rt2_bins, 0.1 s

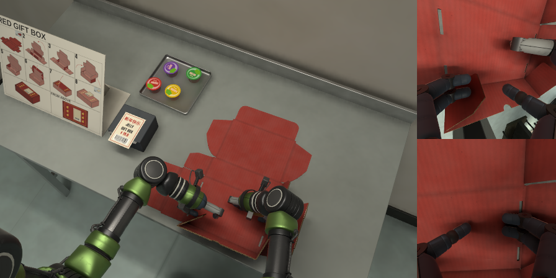R 487 -58 4, 7 1 -100, 4 -100 -1, 47, tips 0 -33 129, 12 32 131, -12 31 130. L 412 56 58, 2 -41 -91, 3 -91 41, 48, tips 0 34 129, 12 -32 131, -12 -31 130. Base. Camera 145 -101 1147, 40 21 -89, 42 -91 -2

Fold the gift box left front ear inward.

0 128 128 128 128 128 128 139 128 128 128 128 128 128 128 129 128 129 142 125 132 128 128 158 128 128 128 128 128 128 128 128 128 128 128 128
